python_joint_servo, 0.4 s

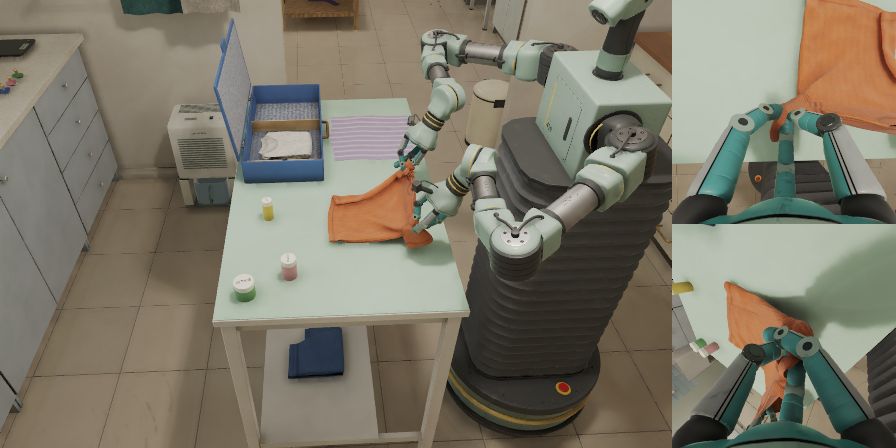R joints 83 42 -96 134 78 -96 -40, 466 -131 936, 49 14 -86, -85 29 -43, 20, tips 0 10 140, 1 -19 140, 24 7 135. L joints 76 39 -87 135 84 -110 -106, 458 122 935, 49 -9 -87, 47 -80 36, 0, tips 0 9 147, 8 -4 148, -6 0 148. Torso joints 377. Base. Camera 714 1149 1855, -3 -75 -66, -100 5 -1
right.servo_j([1.457, 0.740, -1.671, 2.341, 1.366, -1.674, -0.694])
right.gripper.move(0.020)
right.move_thumb(0.000, 0.010, 0.140)
right.move_index(0.001, -0.019, 0.140)
right.move_middle(0.024, 0.007, 0.135)
left.servo_j([1.330, 0.682, -1.519, 2.357, 1.461, -1.918, -1.842])
left.gripper.move(0.000)
left.move_thumb(0.000, 0.009, 0.147)
left.move_index(0.008, -0.004, 0.148)
left.move_middle(-0.006, 0.000, 0.148)
torso.move(0.377)
base.move(0.000, 0.000, 0.000)

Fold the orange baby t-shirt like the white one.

right.servo_j([1.458, 0.743, -1.680, 2.360, 1.377, -1.687, -0.677])
right.gripper.move(0.022)
right.move_thumb(0.000, 0.015, 0.137)
right.move_index(-0.019, -0.011, 0.131)
right.move_middle(0.018, -0.010, 0.132)
left.servo_j([1.327, 0.683, -1.533, 2.382, 1.458, -1.937, -1.805])
left.gripper.move(0.017)
left.move_thumb(0.000, -0.010, 0.136)
left.move_index(-0.017, 0.010, 0.130)
left.move_middle(0.018, 0.010, 0.131)
